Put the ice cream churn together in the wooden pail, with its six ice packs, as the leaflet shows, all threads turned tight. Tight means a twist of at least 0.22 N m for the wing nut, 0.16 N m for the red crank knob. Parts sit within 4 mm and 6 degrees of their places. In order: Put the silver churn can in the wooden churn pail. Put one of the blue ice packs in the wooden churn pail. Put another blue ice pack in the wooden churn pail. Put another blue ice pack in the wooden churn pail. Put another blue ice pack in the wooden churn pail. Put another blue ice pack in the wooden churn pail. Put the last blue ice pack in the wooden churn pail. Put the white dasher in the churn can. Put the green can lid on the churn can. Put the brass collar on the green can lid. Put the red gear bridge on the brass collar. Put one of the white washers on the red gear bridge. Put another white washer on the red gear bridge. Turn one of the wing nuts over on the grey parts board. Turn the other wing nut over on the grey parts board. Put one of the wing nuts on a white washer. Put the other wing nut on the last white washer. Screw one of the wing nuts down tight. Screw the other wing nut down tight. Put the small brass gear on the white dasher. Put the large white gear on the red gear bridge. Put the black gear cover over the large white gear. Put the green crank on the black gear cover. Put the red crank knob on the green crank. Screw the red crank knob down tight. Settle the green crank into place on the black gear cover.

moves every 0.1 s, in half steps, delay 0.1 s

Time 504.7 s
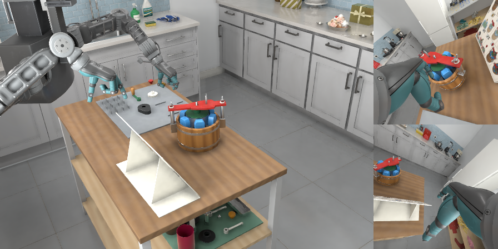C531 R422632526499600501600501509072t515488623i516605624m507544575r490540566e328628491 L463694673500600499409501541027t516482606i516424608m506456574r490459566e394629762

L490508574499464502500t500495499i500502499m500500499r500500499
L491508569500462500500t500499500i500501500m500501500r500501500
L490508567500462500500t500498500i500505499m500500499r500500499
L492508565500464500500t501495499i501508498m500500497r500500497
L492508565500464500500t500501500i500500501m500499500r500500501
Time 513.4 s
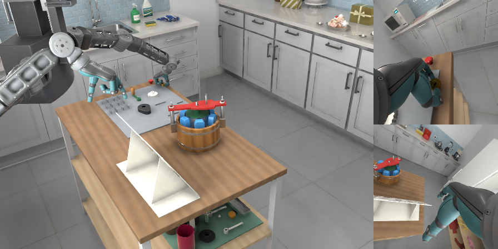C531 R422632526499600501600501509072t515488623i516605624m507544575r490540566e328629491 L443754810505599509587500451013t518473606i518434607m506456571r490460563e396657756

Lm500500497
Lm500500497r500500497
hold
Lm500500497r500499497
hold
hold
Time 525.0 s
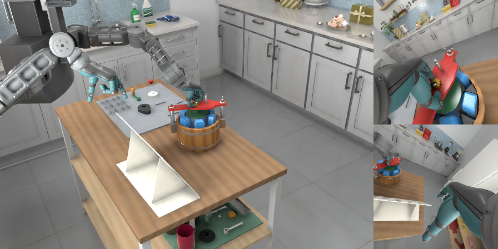C531 R422632526499600500600501509072t515488623i516605624m507544575r490540566e328628491 L497704643510599495437502423023t516480607i516427608m506456574r490460566e429634700

L500470500
L500466500
L500470500
L500480500
hold
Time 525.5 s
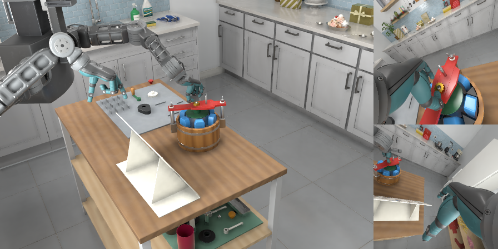C531 R422632526499600500600501509072t515488623i516605624m507544575r490540566e328628491 L497697643510599495437502423023t516480607i516427608m506456574r490460566e429631702

hold
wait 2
Lt501502503i500497504m500500503
Lt502509512i501488514m499497520
Lt501520517i501476517m498477542
Lt500528513i506474511m499453545
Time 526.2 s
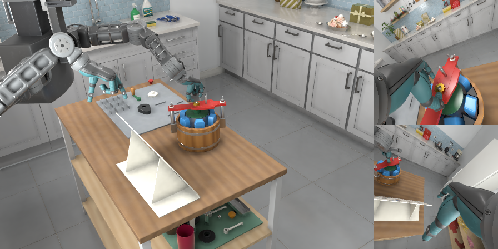C531 R422632526499600500600501509072t515488623i516605624m507544575r490540566e328628491 L497697643510599495437502423033t518485614i516418618m506456586r490460566e429631702

Lt500523505i506482502m501442530
Lt498512500i506492499m502464511
Lt498505499m502479501
hold
Lm500494499
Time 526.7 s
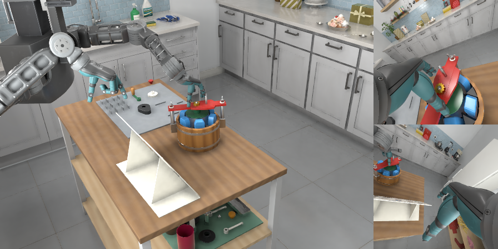C531 R422632526499600500600501509072t515488623i516605624m507544575r490540566e328628491 L497697643510599495437502423096t516512623i524395625m507396626r490460566e429631702

hold
hold
hold
L498480501t499489501i500508501m500507500
L497458503t499484501i500512501m500512500e498470507
L490452522t500485501i500511500m500512500e496466528
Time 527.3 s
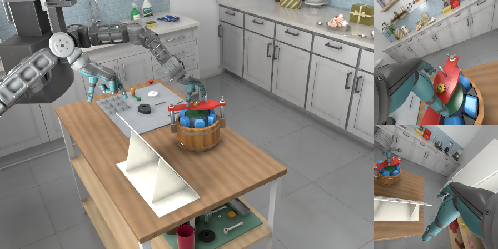C531 R422632526499600500600501509072t515488623i516605624m507544575r490540566e328629491 L496694643509599495437502423093t515506624i524400626m506397625r490460566e428628702

L478460546501500502500t500488500m500512500
L464482571501502502500t500487500i500507499m500512500
L457506588t500486500i500511500m500512500
L454520593502502501500t500488500i500512500m500512500e471494594
L454522593t500497500i500511500m500512500
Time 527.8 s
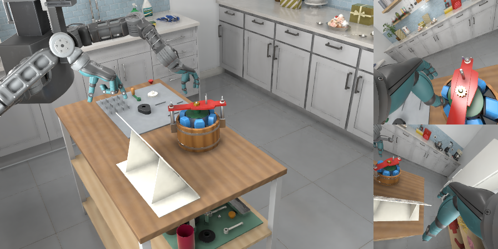C531 R422632526499600501600501509072t515488623i516605624m507544575r490540566e328629491 L488689660509599495436502423053t515485624i523416626m506417625r490460566e423624724

L454522591501500504500t500498500i500505500m500505500
L454524591501500504500t500498500i500505500m500504500
L454526591501502504500t500499500i500501500m500501500
L454526591t500495499i500504499m500504499r500500498e444504579
L456526592501502502500t500499500i500502500m500501500r500501500e438502574
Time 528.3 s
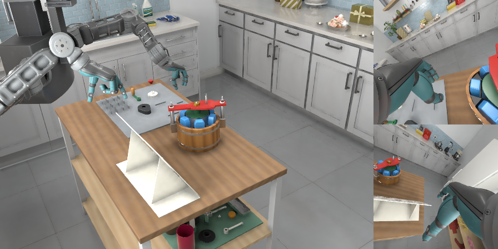C531 R422632526499600501600501509072t515488623i516605624m507544575r490540566e328629491 L475696685507600496434502424040t515481624i523425626m506426625r490460566e410626747

L455526590502502501500t500494499i500504499m500503499r500500499
L454530591503502503500t500501500i500500501m500499500r500500501
L455530590501502504500
L455530590501502504500
L455530590e415516552
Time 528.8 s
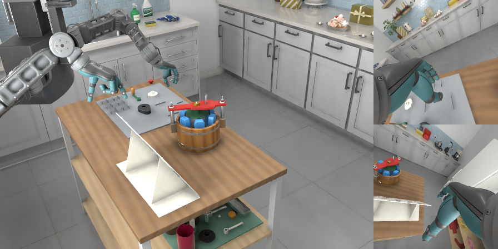C531 R422632526499600501600501509072t515488623i516605624m507544575r490540566e328629491 L462703710505600497433501426037t515479624i524427626m506427625r490460566e390630765

L455532588502502501500m500500501e411514545
L455534588502502501500i500500499e409516539
L455534588
L457534588501502502500
L457536588501502504500
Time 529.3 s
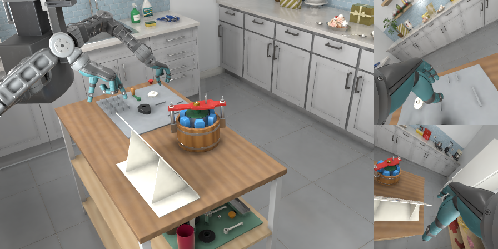C531 R422632526499600501600501509072t515488623i516605624m507544575r490540566e328628491 L451711732503600499432501427038t515479624i523427625m506427626r490460566e369634774

L457538590
L457540588502502501500
L456542586e425512501
L458546583
L461550580500500500500
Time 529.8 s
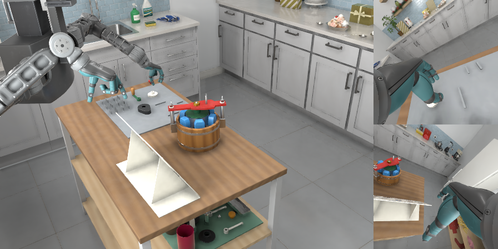C531 R422632526499600501600501509072t515488623i516605624m507544575r490540566e328629491 L437723758501600500430501428038t515479624i524426625m506427626r490460566e343637777

L464560575501500502500e475492499
L467564566e494492500
L479556542502502499500e515490502
L490544517e528492502
L499524504500500500500
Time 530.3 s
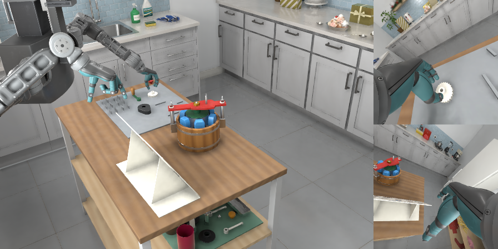C531 R422632526499600500600501509072t515488623i516605624m507544575r490540566e328629491 L429739774500600501429500429038t515479624i524426625m506427626r490460566e343635777

hold
hold
L500500500
hold
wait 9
L500512500
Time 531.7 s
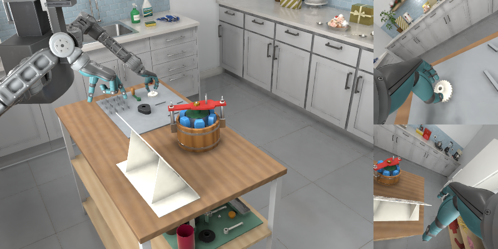C531 R422632526499600500600501509072t515488623i516605624m507544575r490540566e328629491 L429741775500600501430500429038t515479624i524426625m506427626r490460566e344635777

L500524500
L499526498
L499522498
L500514500
hold
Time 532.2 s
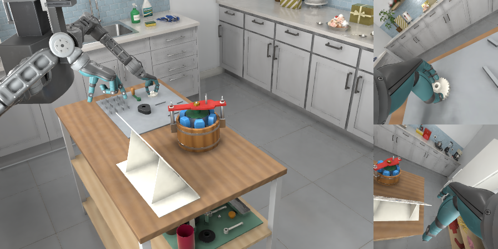C531 R422632526499600500600501509072t515488623i516605624m507544575r490540566e328629491 L429746775500600501430500429037t515479624i524426625m506427625r490460566e348636777

Lm500499500
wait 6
Lm500499500
hold
hold
hold
Li500500501
Lt500496500i500504500m500504500
hold
Li500505500m500504500
Lt500497500i500504500m500504500
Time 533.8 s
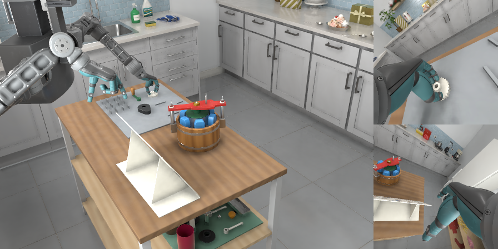C531 R422632526499600500600501509072t515488623i516605624m507544575r490540566e328629491 L429746775500600501430500429031t515476624i524430625m506430625r490460566e348636777

Lt500497500i500504500m500504500
Lt500497500i500505500m500504500
Lt500497500i500505500m500504500
Lt500496500i500505500m500504500
Li500505500m500504500
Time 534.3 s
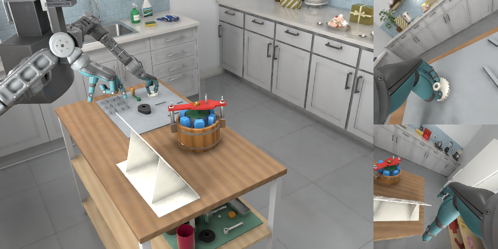C531 R422632526499600500600501509072t515488623i516605624m507544575r490540566e328629491 L429746775500600501430501429021t515472624i524436625m506436625r490460566e348636777

Lt500496500i500501500m500504500
Lt500497500i500499500m500505500
Lt500501500i500501500m501500500
Lt500493498i499505499m500503498r500500499
Lt501486495i499509497m500506496r500500497
Lt501483494i499509497m499508496
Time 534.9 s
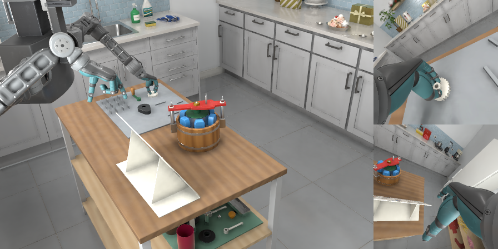C531 R422632526499600500600501509072t515488623i516605624m507544575r490540566e328629491 L429746775500600501430500429015t515469624i523439625m506439625r490460565e348636777

Lt501484495r500500497
Lt501488497i499506499m499506498r500500497
Lt501489497m500506498
Lr500500497
Lt501486496i499507498m500506498r500499497
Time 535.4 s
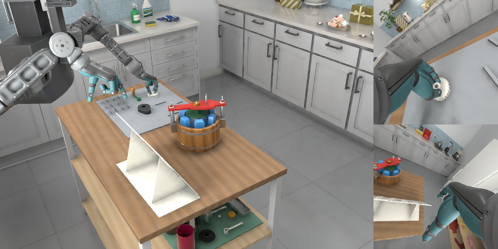C531 R422632526499600500600501509072t515488623i516605624m507544575r490540566e328629491 L429746775500600501430501429013t515468624i524440625m506440625r490460561e348636777

Lt502484495i498508497m500507497
Lt502482494m500508497r500499498
Lr500499498
Lt501489497i499506498m500505498
Lr500499499
Lr500499499
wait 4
L499498498
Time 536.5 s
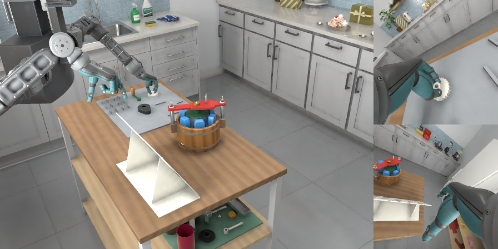C531 R422632526499600500600501509072t515488623i516605624m507544575r490540566e328629491 L429746775500600501430500429013t515468624i524440625m506440625r490457556e348636777

L499478498
L503452497
L513426486
L522410469500502500500
L529410450500504500500t501487496
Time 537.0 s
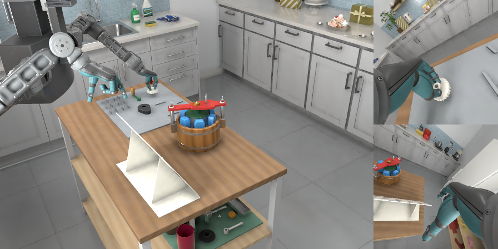C531 R422632526499600501600501509072t515488623i516605624m507544575r490540566e328629491 L431734772500600501430500429013t515468624i524440625m506440625r490457556e341634777

L536420437t501485495i499507497m500506497
L546430428500504500500t502483494i498508497m500507497
L548436421t502482494i498509497m500508497
L549442419501502502500t502483494
L551448416501504502500
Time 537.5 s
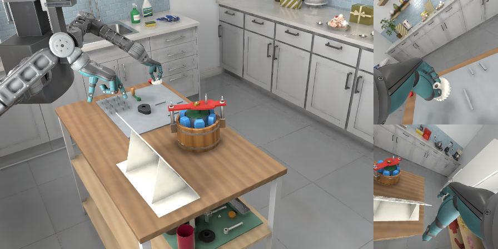C531 R422632526499600500600501509072t515488623i516605624m507544575r490540566e328629491 L442714754500600501428501431013t515468624i524440625m506440625r490457556e350634777

L552452414500504500500
L552454414500504500500
L553458412
L553462412498504501500
L553464412498504501500
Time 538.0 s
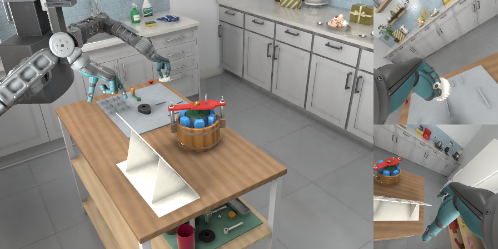C531 R422632526499600500600501509072t515488623i516605624m507544575r490540566e328629491 L456701730500600501425500433013t515467623i524440625m507440625r490457556e374634773

L553464412500504500500e595488460
L555466409500504500500e594484452
L557468408500504500500e590486445
L555470409500504500500e583490440
L554472407500504500500e577490436
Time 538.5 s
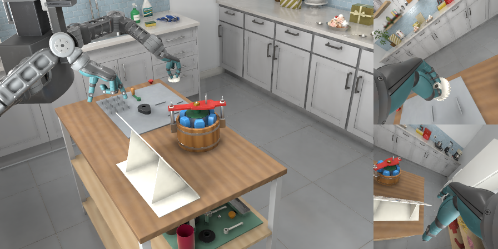C531 R422632526499600500600501509072t515488623i516605624m507544575r490540566e328628491 L470693707499600500423500436013t515467623i524440625m507440625r490457556e394632762

L554474407499504498500e576490426
L556474407499504498500
L556476407500504500500
L555480409500504500500
L556478407e552490408
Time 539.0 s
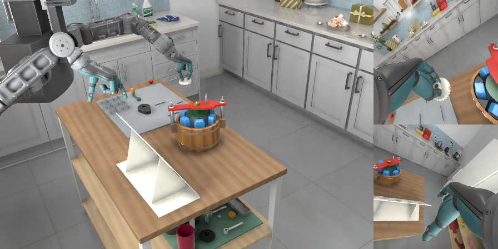C531 R422632526499600500600501509072t515488623i516605624m507544575r490540566e327628491 L487685679499600500421500439013t515467623i524440625m507440625r490457556e417629737

L556480407499502498500e545490406
Re502504499 L556480407499504498500e538494401
L556484407e530494397
L552488414499502498500
L547492424499502498500m499509496
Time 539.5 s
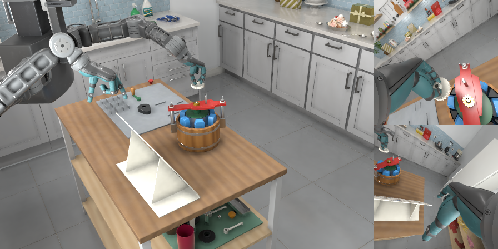C531 R422632526499600500600501509072t515488623i516605624m507544575r490540566e328629491 L503680654499600500419500441013t515467623i524440625m507440625r490457556e427628709

L532508447
L516518470
L508514491
Lt502490497i499507498m500506497
L500500500
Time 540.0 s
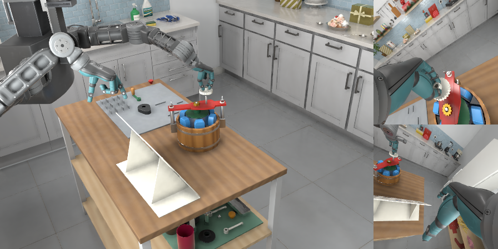C531 R422632526499600500600501509072t515488623i516605624m507544575r490540566e328629491 L509682644500600500419500441013t515467623i524440625m506440625r490457556e429630699

hold
hold
hold
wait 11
L500502500501500502500
L498504501
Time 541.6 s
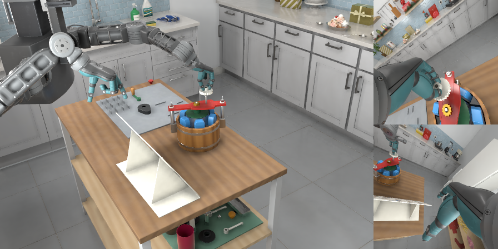C531 R422632526499600500600501509072t515488623i516605624m507544575r490540566e328629491 L509682644500600500419500441013t516468624i524440625m506440625r490457556e429630699

L498510501
L498516501
L500518500t500489497m500505498
L500518500
L500518500
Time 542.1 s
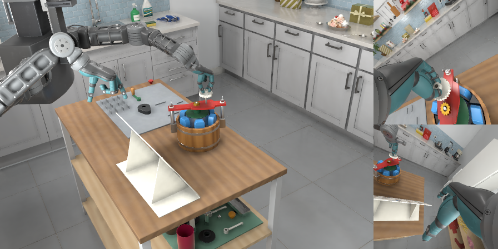C531 R422632526499600500600501509072t515488623i516605624m507544575r490540566e328629491 L508686644499600500419500442013t515468624i524440625m506440625r490457556e429632699

L500514500
L500510500
hold
hold
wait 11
L500512500
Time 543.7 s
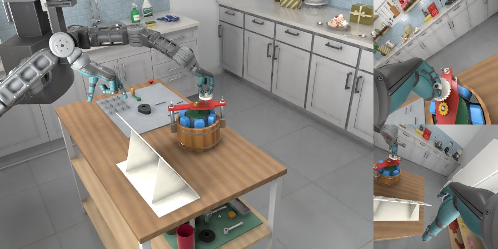C531 R422632526499600500600501509072t515488623i516605624m507544575r490540566e328629491 L508688644499600500419500441013t515468624i524440625m506440625r490457556e429633699

L502526499
L502532499
L500528500t502488496m500504498e499506498
L501526502
L500522500
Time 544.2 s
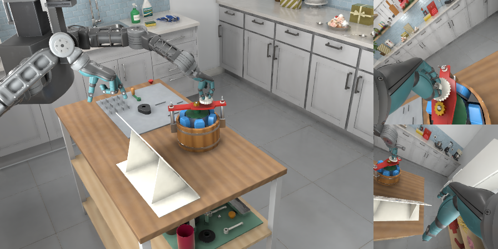C531 R422632526499600500600501509072t515488623i516605624m507544575r490540566e328628491 L509695644499600500419500441013t515468624i524440625m506440625r490457556e429635698

L500514500
hold
Lt502486496i498507497m500506498
Lt502487496m500505498
Lt503485496i498508497m500506498
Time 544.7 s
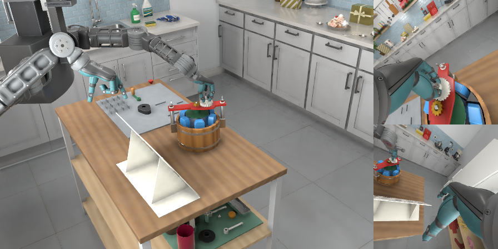C531 R422632526499600500600501509072t515488623i516605624m507544575r490540566e328628491 L509697644499600500419500442013t515468624i524440625m506440625r490457556e429636698

Lt502488497i499506498m500504498
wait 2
Lt501492498i499504499m500503499
Lt500498500i500501500m500501500
Lt500502500i500498500m500499500
Lt500503500i500496500m500496500
Lt500506500i500492500m500492500r500500501
Lt500508500i500490500m500490500r500501505
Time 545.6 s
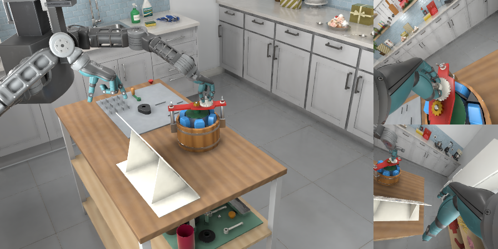C531 R422632526499600500600501509072t515488623i516605624m507544575r490540566e328628491 L509697644499600500419500442018t515471624i524438625m506437625r490457556e429636698

Lt500508500i500490500m500493500
Lt500504500i499492500r500501505
Lt500499500r500501505
Lm500500501r500501505
Li500499501r500501504
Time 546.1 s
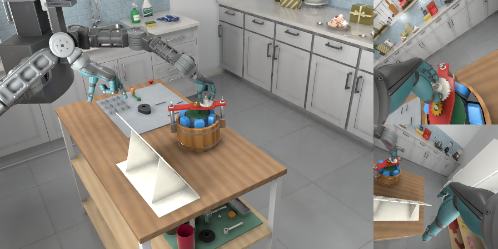C531 R422632526499600500600501509072t515488623i516605624m507544575r490540566e328628491 L509697644499600500419500442035t515478624i523427625m506429625r490459563e429636698

Li500497501
Lt500493499i500502500m500503499r500501500
Lt501485497i500506499m500506498r500500497
Lt501484496i500508498m500507497
Lt500506501i501503500m500498501r500500501
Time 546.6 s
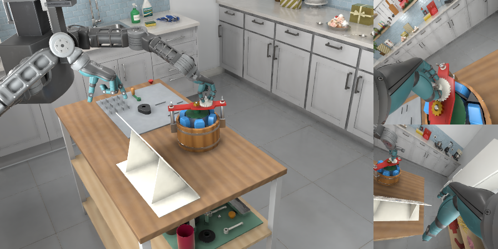C531 R422632526499600500600501509072t515488623i516605624m507544575r490540566e328628491 L509697644499600500419500442024t515469623i523427625m506435623r490460563e429636698

Lt500509502i500504501m500495502
Lt500512502i501500501
Lt500505501i500499501
Lt500500499
Lt500498500i500498501
Li500497500
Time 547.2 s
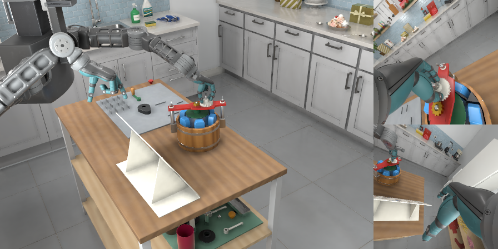C531 R422632526499600500600501509072t515488623i516605624m507544575r490540566e328628491 L509697644499600500419500442031t515477625i523432626m506430625r490460566e429636698

hold
hold
Li501497501
hold
hold
Li500498500
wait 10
Li500499500
L499496502t500508500i500491500m500492500
L497478505t500520500i500476499m500479500
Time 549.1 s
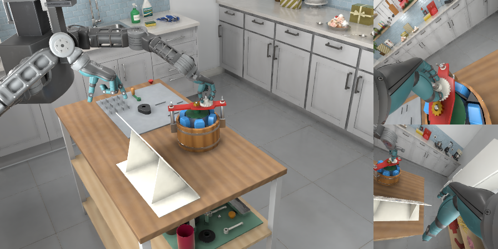C531 R422632526499600500600501509072t515488623i516605624m507544575r490540566e328628491 L509697644499600500419500442035t515478625i524427625m506428625r490460566e429636698

L486466515t500528500i500470499m500471500
L459480539i500480499m500479499
L434502565501498502500t500512499i500492500
Re498500501 L422514577e478494604
L422518575500498500500e473492600
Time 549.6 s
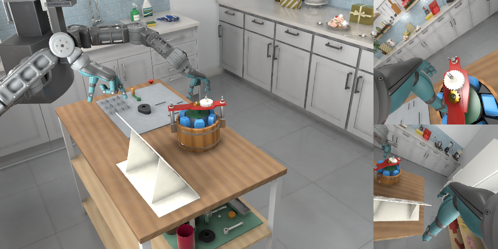C531 R422632526499600501600501509072t515488623i516605624m507544575r490540566e328628491 L496694656499600501419500441090t515505625i524400625m506401625r490460566e426634717

L422522575500496500500
L422524575i500501500
L422526575501496502500
L423528572
L425530572501496502500e449504575
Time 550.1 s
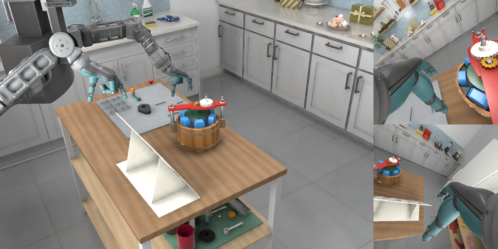C531 R422632526499600501600501509072t515488623i516605624m507544575r490540566e328628491 L475700677500600501421501439090t515506624i524401625m506401625r490460566e415635741

L423530572e444500573
L425530572501496502500
L425532572501496502500
L425534572500496500500
L425536572500496500500
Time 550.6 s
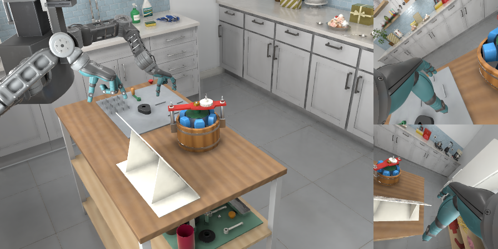C531 R422632526499600501600501509072t515488623i516605624m507544575r490540566e328629491 L454709696500600500423500436090t515506624i524401625m506401625r490460566e397637760

L427540571
L428542569501496502500
L430544568
L430550566500498500500
L432556566500498500500
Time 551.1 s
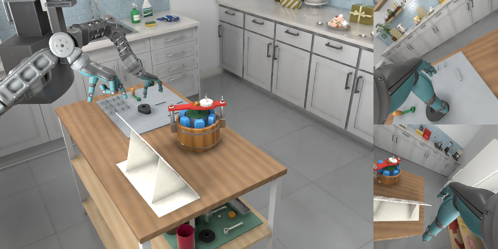C531 R422632526499600501600501509072t515488623i516605624m507544575r490540566e328629491 L434721715500600501425500434090t515506624i524401625m506401625r490460566e373639773

L436560560500496500500
L445570554
L456574542
L474564524500498500500
L490546509
